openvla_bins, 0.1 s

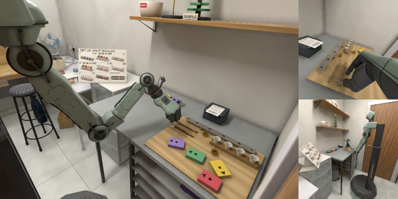R 134 102 890, 22 72 66, 67 37 -64, 5, tips 20 39 148, 21 73 150, 8 52 90, -13 49 79. Base. Camera 594, 3 -88 -48

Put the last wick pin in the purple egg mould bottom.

128 131 130 128 128 128 11 128 128 128 128 128 128 128 128 128 128 128 128 128 128 128
